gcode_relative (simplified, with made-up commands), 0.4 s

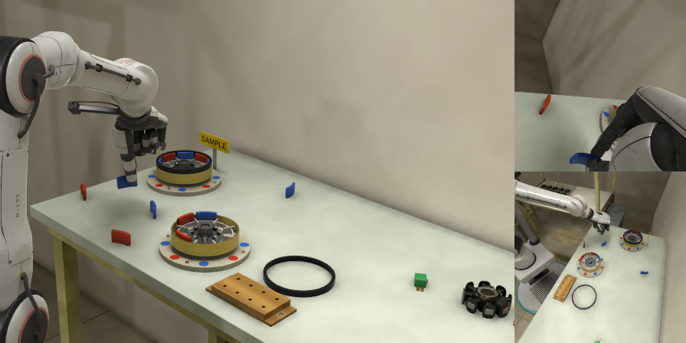R 403 500 951, 4 7 -100, 36 93 8, 0, tips 22 55 176, 23 77 178, 9 64 89, -14 61 79, -31 60 72. Base. Camera 12 -907 1544, 41 83 -37, 90 -43 4

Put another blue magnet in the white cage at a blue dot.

G91 G1 X8.4 Y-39.7 Z-0.2 A-0.1 B0.2 C15.9 S0.0
